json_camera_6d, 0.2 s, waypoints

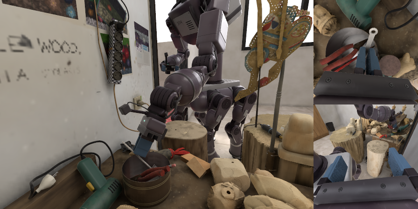R 107 -265 1197, 24 31 -92, -97 2 -25, 94. L -49 139 485, -41 90 -11, -30 -2 95, 6. Camera 342, -6 -96 -26
{"right": {"position": [0.107, -0.265, 1.197], "rotation": [0.059, -0.950, -0.307, -0.968, 0.020, -0.249], "gripper": 0.094}, "left": {"position": [-0.049, 0.139, 0.485], "rotation": [-0.860, -0.426, -0.280, -0.300, -0.022, 0.954], "gripper": 0.006}}

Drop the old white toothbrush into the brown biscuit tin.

{"right": {"position": [0.107, -0.265, 1.197], "rotation": [0.059, -0.950, -0.307, -0.968, 0.020, -0.249], "gripper": 0.094}, "left": {"position": [-0.049, 0.139, 0.485], "rotation": [-0.860, -0.426, -0.280, -0.300, -0.022, 0.954], "gripper": 0.026}}
